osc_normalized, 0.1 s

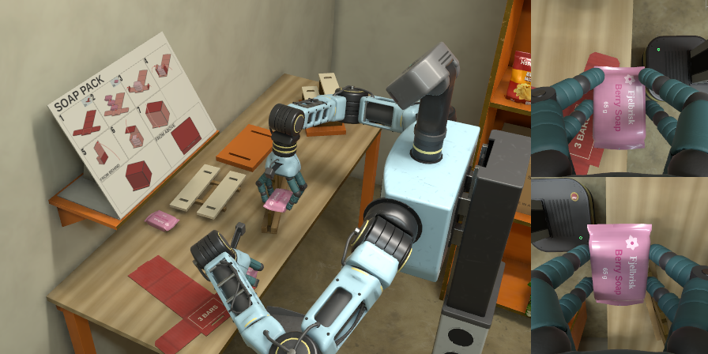R 398 -18 986, 1 14 -99, 100 -2 0, 50, tips 19 -33 131, 19 33 131, -19 33 131, -19 -33 131. L 400 196 920, -1 -59 -81, -100 2 0, 30, tips 19 25 130, 19 -21 129, -19 -33 131, -19 33 131. Base. Camera -110 1154 2021, 34 -72 -60, -91 -42 -1

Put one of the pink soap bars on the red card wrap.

[0.000, 0.000, 0.000, 0.000, 0.000, 0.000, 0.38, 0.000, 0.000, 0.000, 0.000, 0.000, 0.000, 0.000, 0.000, 0.000, 0.000, 0.000, 0.000, 0.000, 0.000, 0.000, 0.000, 0.000, 0.000, 0.47, 0.000, 0.000, 0.000, 0.000, 0.000, 0.000, 0.000, 0.000, 0.000, 0.000, 0.000, 0.000, -0.001, 0.019, -0.003]
